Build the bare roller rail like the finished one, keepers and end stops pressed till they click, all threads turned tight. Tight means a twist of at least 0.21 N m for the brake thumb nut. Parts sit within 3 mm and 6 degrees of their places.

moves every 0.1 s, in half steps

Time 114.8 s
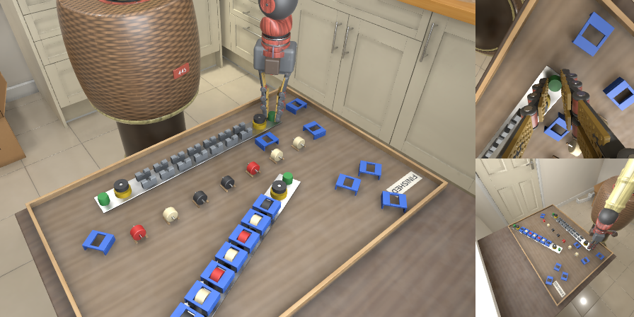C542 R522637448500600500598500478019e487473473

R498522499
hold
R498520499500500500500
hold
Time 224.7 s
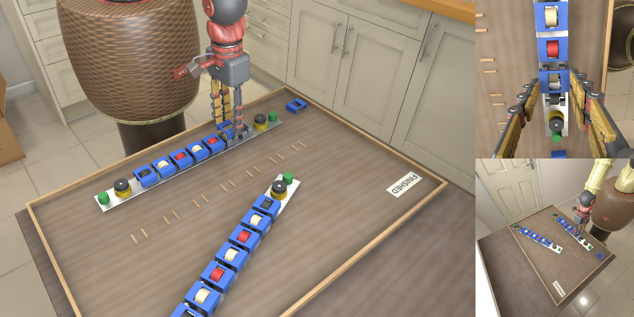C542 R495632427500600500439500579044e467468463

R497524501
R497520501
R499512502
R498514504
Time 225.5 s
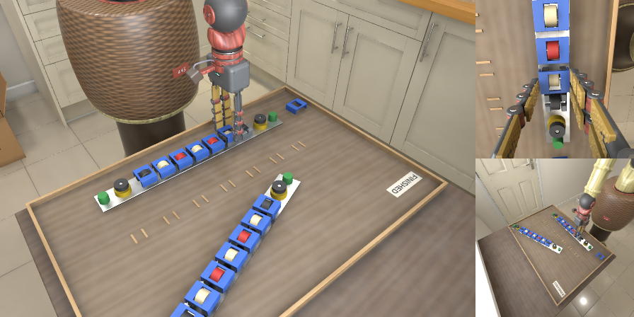C542 R495635427500600499440500580045e469471461

R496536503
hold
hold
R496518500
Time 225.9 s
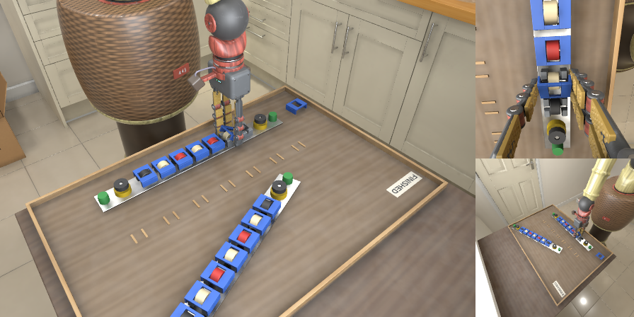C542 R496639427500600500440500580044e470474459

hold
R496506500498500499500
hold
hold
R496502500
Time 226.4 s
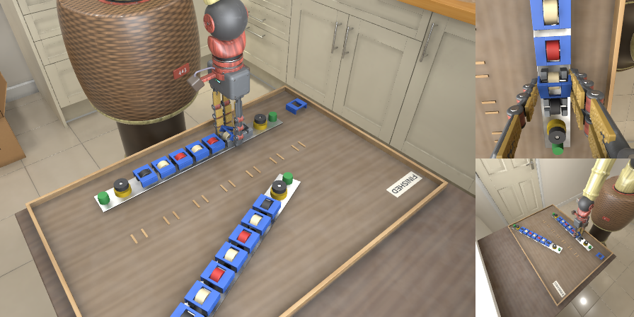C542 R496639427500600501440500580044e470473459

R496496500
R496492500
hold
hold
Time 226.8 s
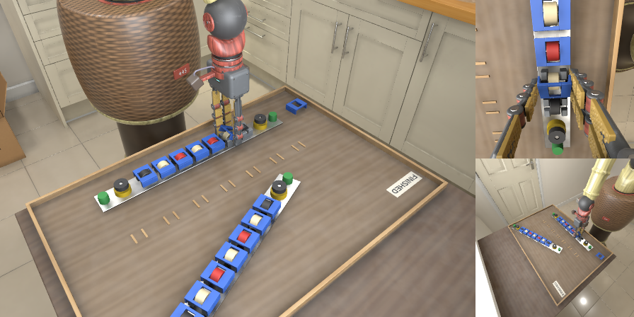C542 R495638427500600500440500580043e470473460

R497496501
hold
R499496502
hold
R499494502
hold
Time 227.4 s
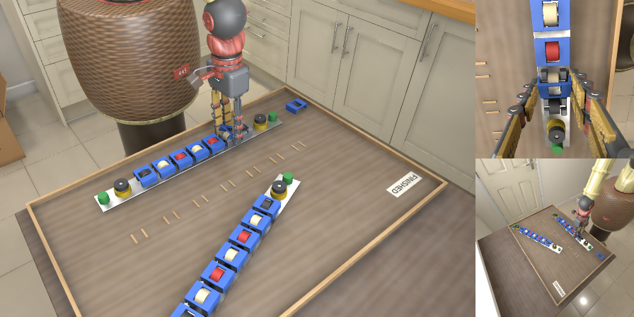C542 R495638427500600500440500580043e469472460

hold
hold
R497472501
R497452501
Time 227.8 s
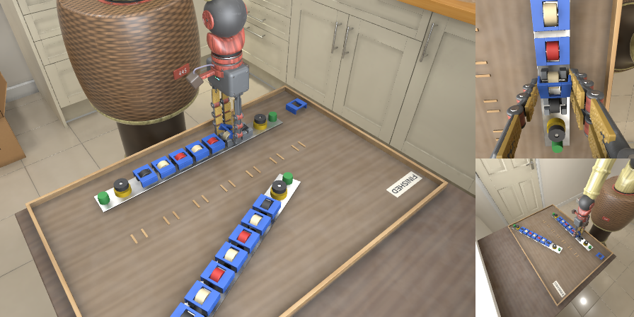C542 R495637427500600500440500580043e469471461

R497460501
R496482503
hold
hold
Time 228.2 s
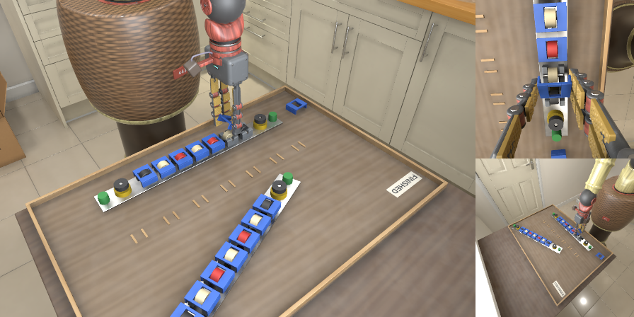C542 R495631427500600500440500580043e467467463

hold
hold
R498500504
R499506502
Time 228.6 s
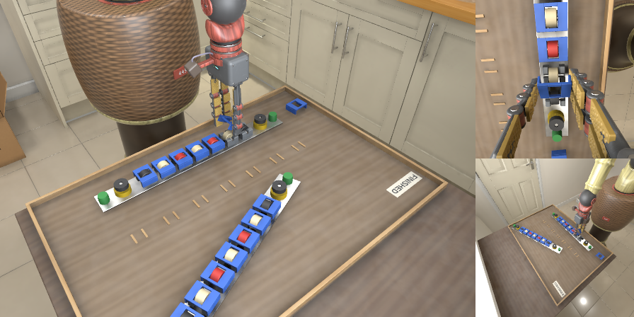C542 R495631427500600500440500580043e467467463

R499516502
R497524501
R497526501
R498524499
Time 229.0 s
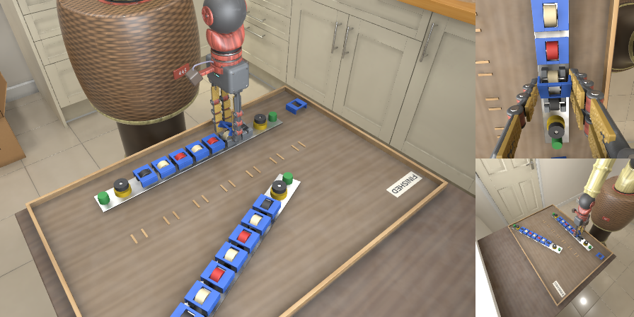C542 R495636427500600500440500580044e469471461

R497516501
R499508502
hold
hold
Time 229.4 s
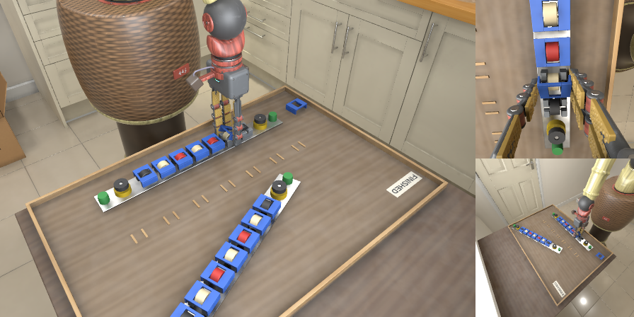C542 R495638427500600500440500580043e470473460

R497500501500500500510
R497500501500500500509
hold
hold
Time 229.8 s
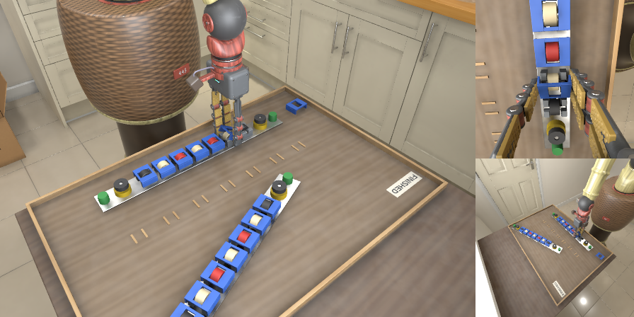C542 R495639427500600500440500580047e470473459

hold
hold
R499492502
R496470498
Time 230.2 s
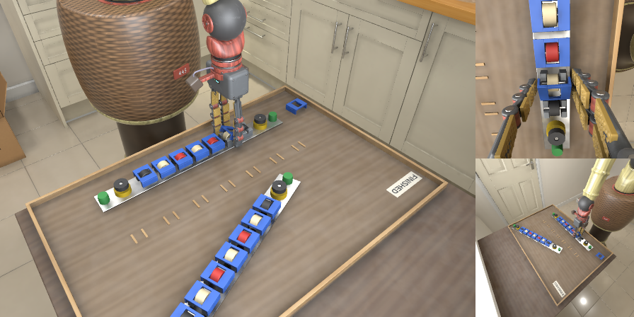C542 R495639427500600500440500580053e470473460

R492448494
R491458496
R496484500
hold
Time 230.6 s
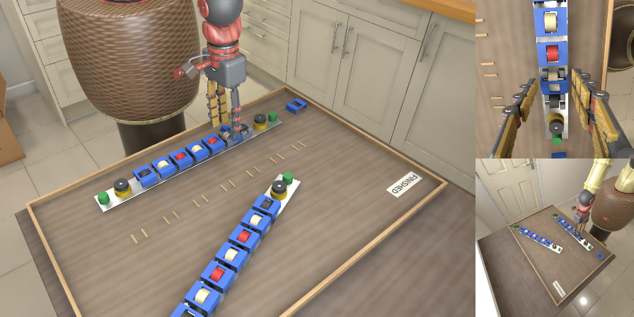C542 R494631426500600500440500580053e466468462

R502500501500500500471
R499498502
hold
hold
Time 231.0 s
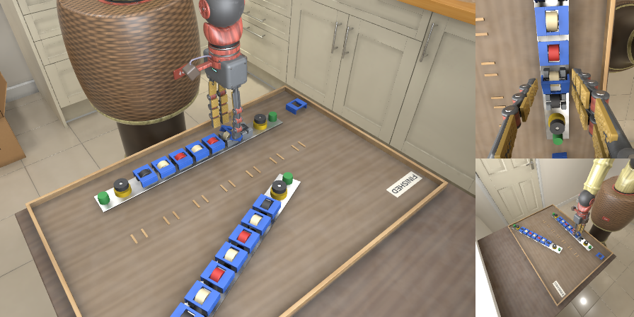C542 R494632426500600500440500580052e466468462

hold
hold
hold
hold
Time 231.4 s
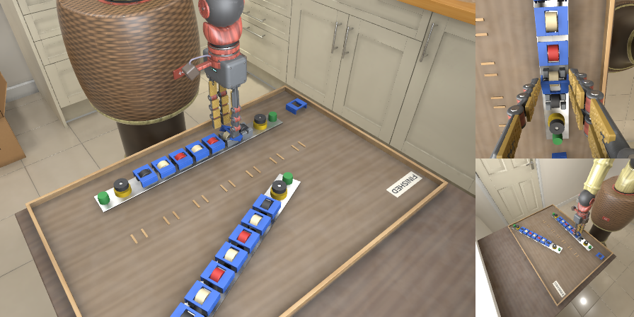C542 R494632426500600500440500580043e466468462

hold
hold
hold
hold
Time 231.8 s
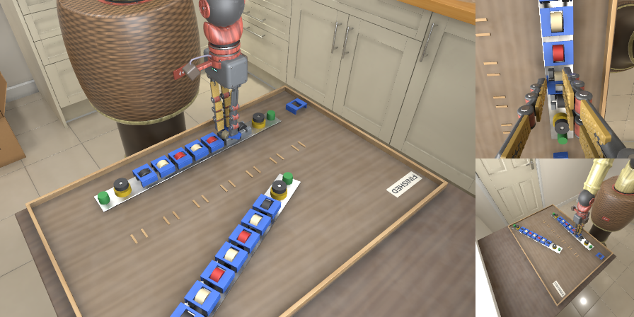C542 R494631426501600499440501580024e466468462

hold
R499496502500500500500
hold
hold
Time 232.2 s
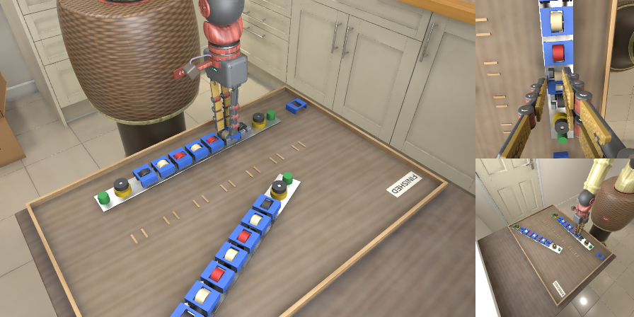C542 R495631426501600499440501580024e466468463

hold
hold
R496510505
R493520506502500501500
R492510507
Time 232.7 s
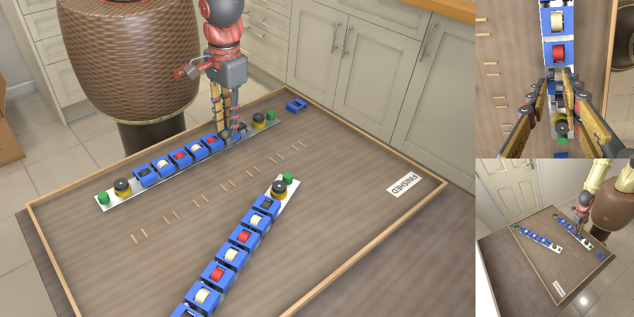C542 R495632425501600500440501580024e467468462

R494500508501500503531
R494494508
hold
hold
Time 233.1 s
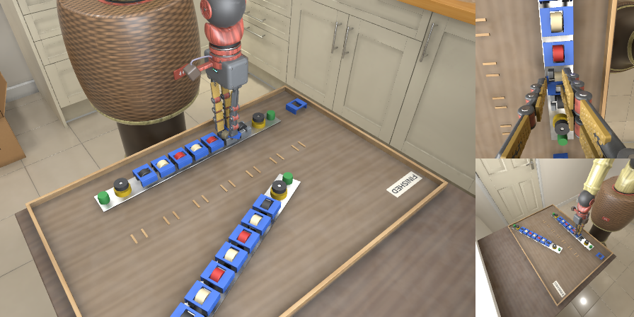C542 R494632426500600500440500580024e467468462

hold
hold
hold
hold
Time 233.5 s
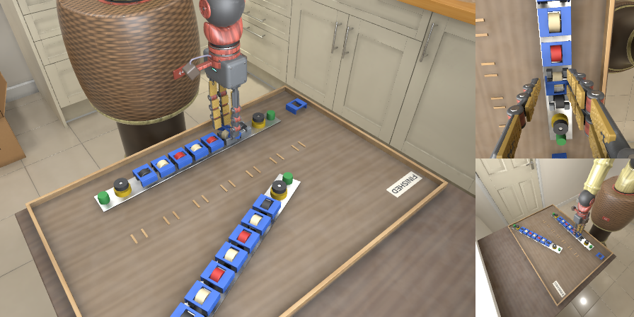C542 R494632426500600500440500580048e467468462

hold
hold
hold
hold
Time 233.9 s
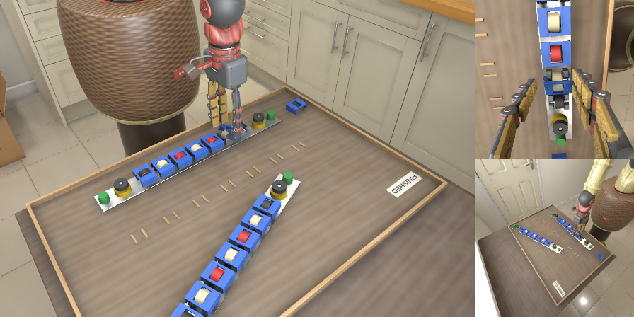C542 R494632426500600500440500580055e467468462

R497506501
R497512501
R500516500
R500512500499500497460
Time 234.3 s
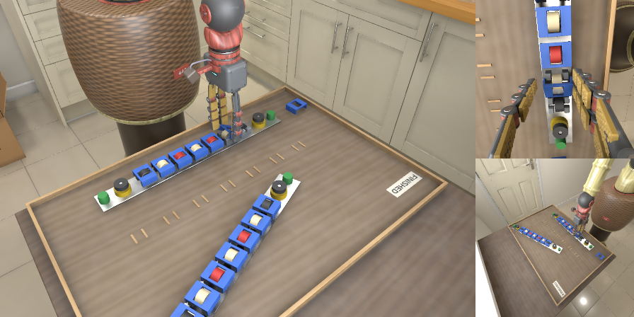C542 R494634426499600500440499580055e468470461

R500508500499500497460
R497504501500500500460
hold
R500500500498500499460
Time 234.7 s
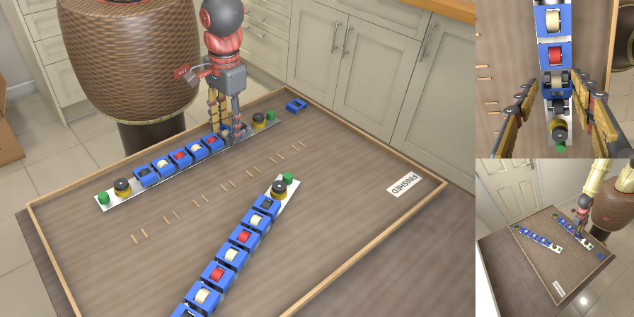C542 R494636427500600501439499579048e468471460

R502498496498500499460
R505498494498500499490
R503498493498500499490
R503498495496502498490
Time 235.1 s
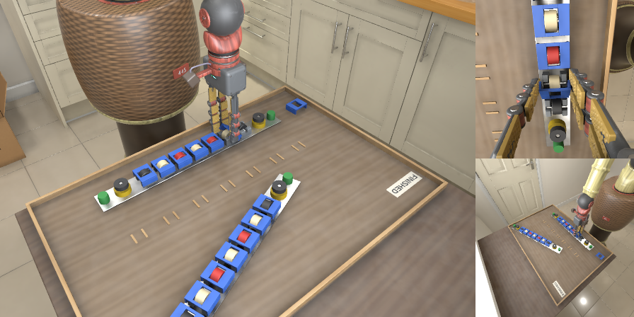C542 R493636427499600501439499579044e468471460

hold
hold
hold
hold
R503502495
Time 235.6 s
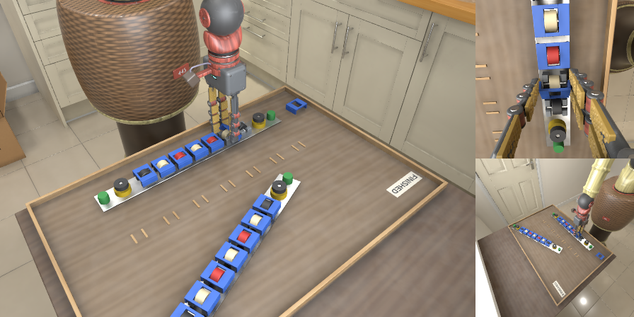C542 R493636427500600501439499579044e468471460

R503504495
R503500495
R503496495
R503494495
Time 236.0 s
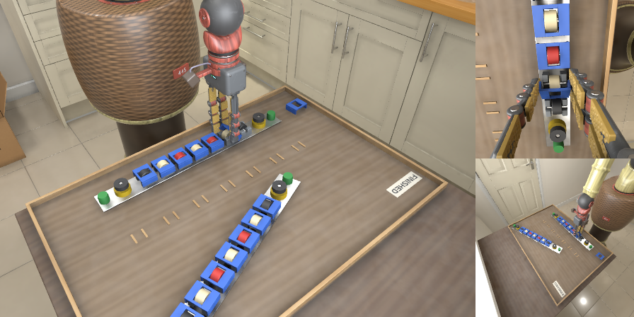C542 R493636427500600501439499579044e468471460

hold
R502496496
hold
hold
R502494496
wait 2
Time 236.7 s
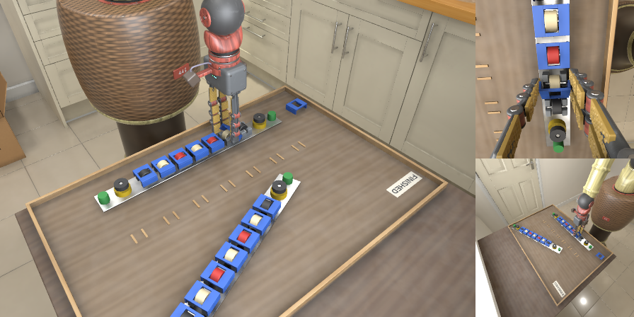C542 R494636427500600500439499580044e468471460

R502492496
hold
hold
hold
R501498498
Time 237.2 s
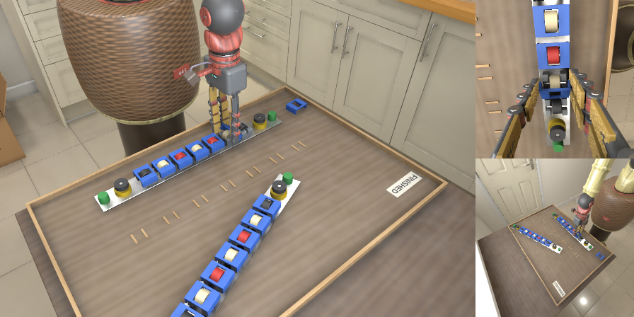C542 R494635426500600500439500580044e468471460

R501500498501500498510
R501502498499500497509
R501500498498500499500
hold
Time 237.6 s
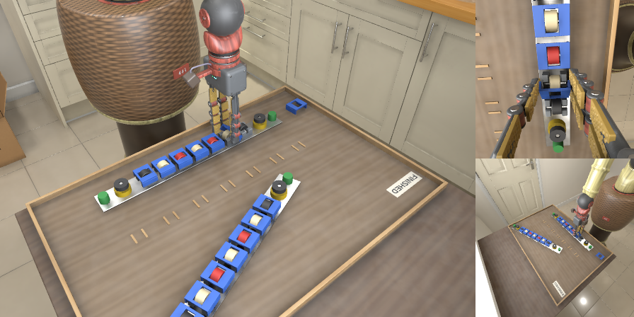C542 R494636426500600501439499580045e468471460

hold
hold
R496494503
R496478503
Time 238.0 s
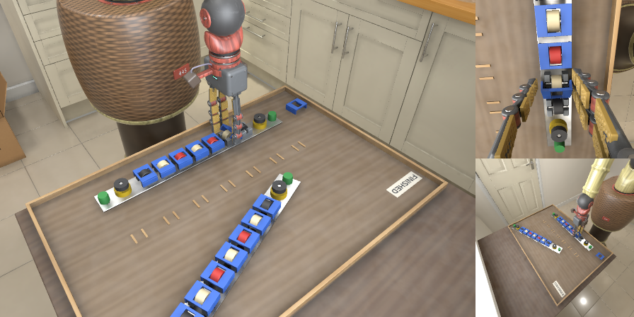C542 R494635426500600500439500580053e468471460

R500462504500498500465
R510466511500484500500
R525480521500466500500
R544490534500448500500
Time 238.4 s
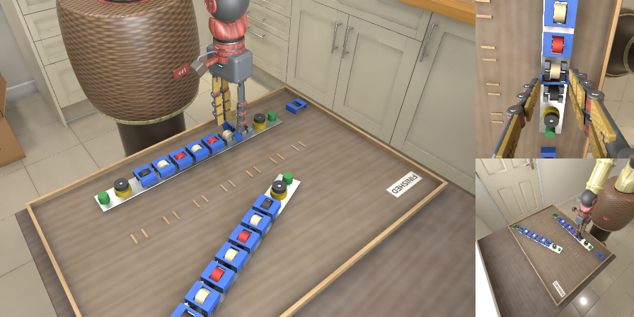C542 R498630429500600500426500568037e468467464

R562492547500430500500
R572494563500416500500
R583494568501410498500
R586494570501406498500
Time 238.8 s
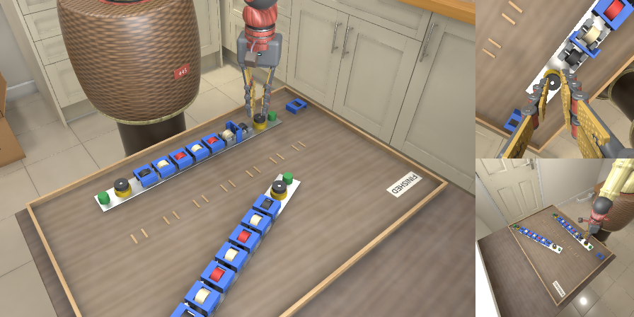C542 R515629442500600499401500512018e476467472

R585496569503406499500
R578504564503410499500
R569512555503420499500
R554512541502434496500
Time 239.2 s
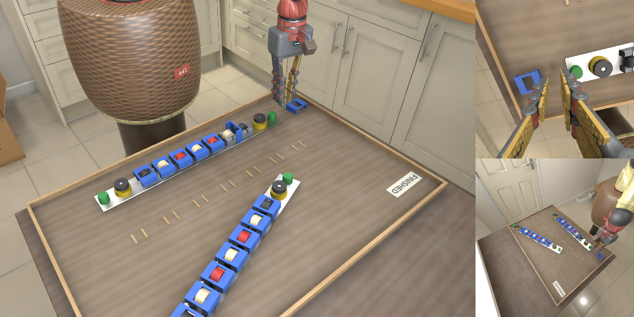C542 R531631455499600499413499450018e487469480

R536512531502450496500
R520508518501468498500
R510504511501482498500
hold
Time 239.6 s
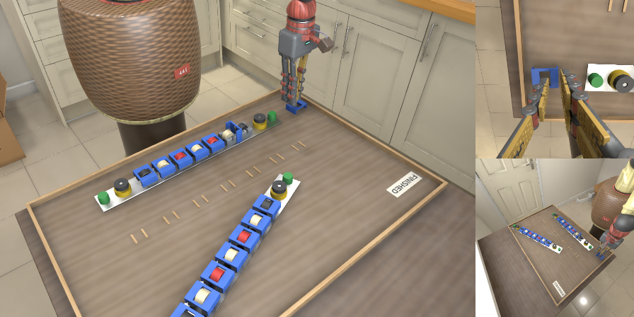C542 R536633459500600500426500432018e491472483

hold
R498496499
hold
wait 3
R496498498
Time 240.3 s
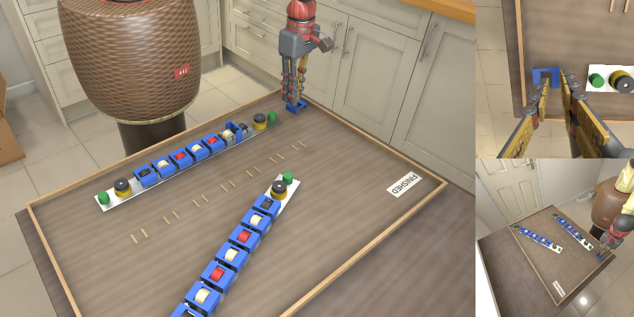C542 R536633459500600500426500433018e491472483

hold
hold
hold
R498506499
R498514499
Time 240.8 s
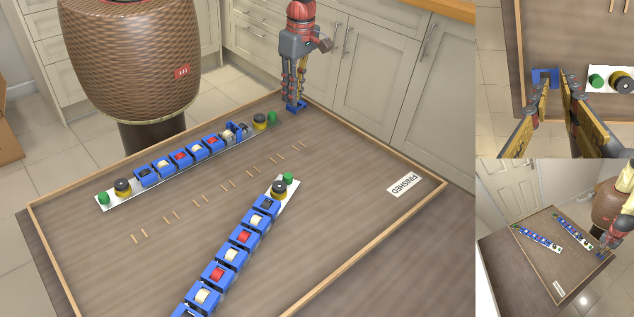C542 R536634459500600500426500433018e491473483

R498514499
R496510500500500500482
R496506500
R496506500
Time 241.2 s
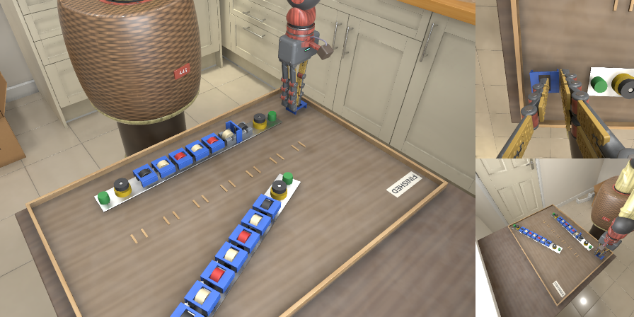C542 R536637459500600500426500433018e493475482

hold
hold
hold
hold
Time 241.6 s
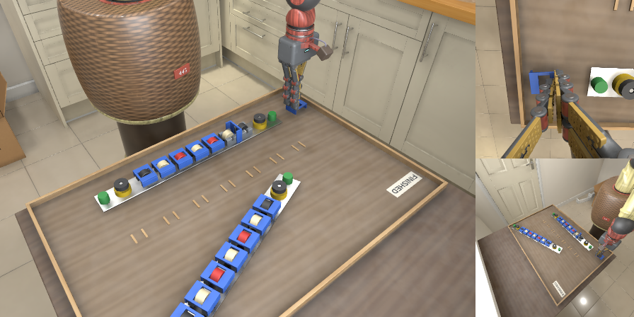C542 R536638459500600500426500433000e493475482

hold
hold
R492496498
R486496496
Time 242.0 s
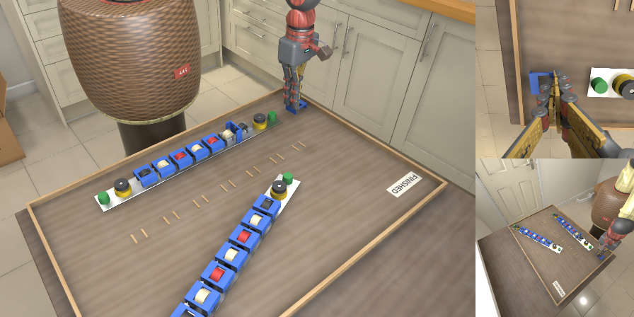C542 R536638459500600500426500433000e493475481

R485496495
R485496495
hold
hold
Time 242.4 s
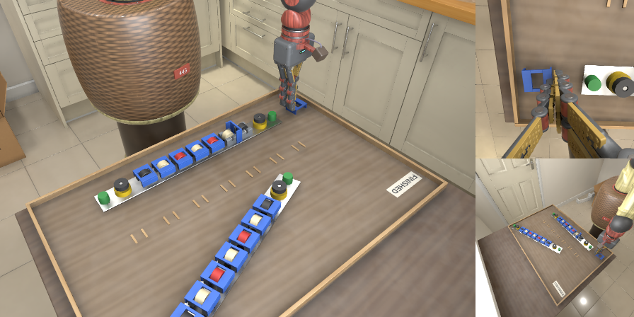C542 R533638458500600500426500433000e492475481

hold
R498496499500500500518
hold
hold
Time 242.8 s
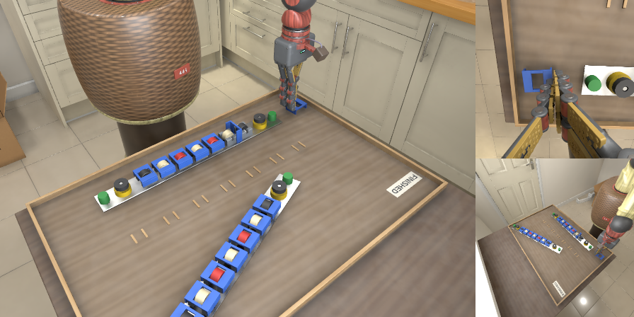C542 R534637458500600500426500433000e492475481

hold
hold
hold
hold
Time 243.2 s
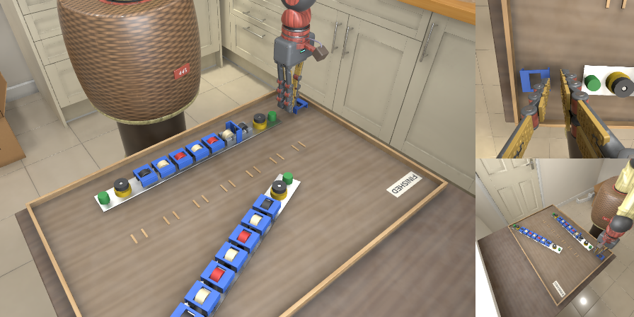C542 R534637458500600500426500433017e491475481

hold
R497490501
R496474500
R501470503500500500540
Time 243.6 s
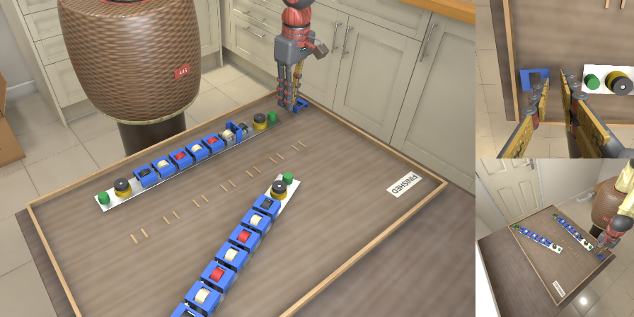C542 R534635458500600500426500433018e490473481

R508480511500500500540
R513492515500500500540
R513496510500500500540
R506498505500500500540
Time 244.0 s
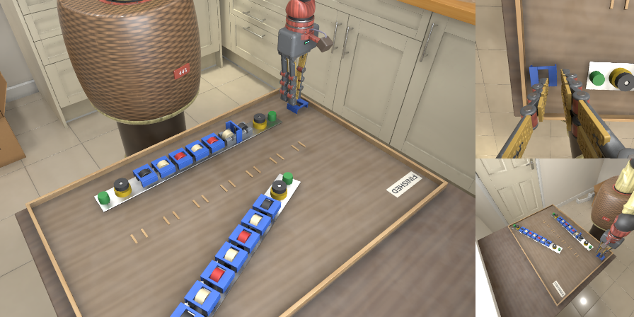C542 R536633460500600500426500433022e491472484

R499496502501500498537
R496496500
hold
hold
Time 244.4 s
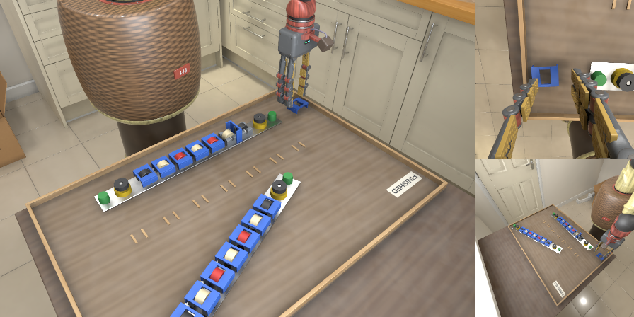C542 R536633460501600500426500433056e491472484

hold
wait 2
R498496499500500500465
hold
hold
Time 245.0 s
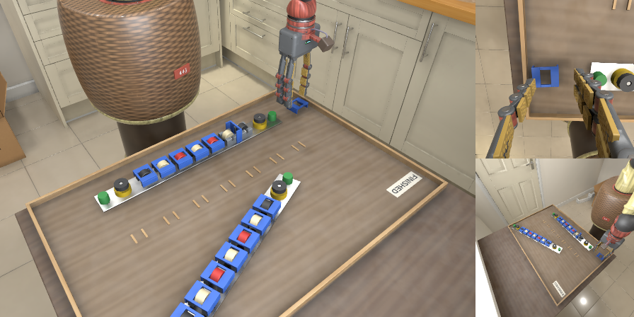C542 R536633460500600500426500433059e491472484

hold
hold
hold
hold
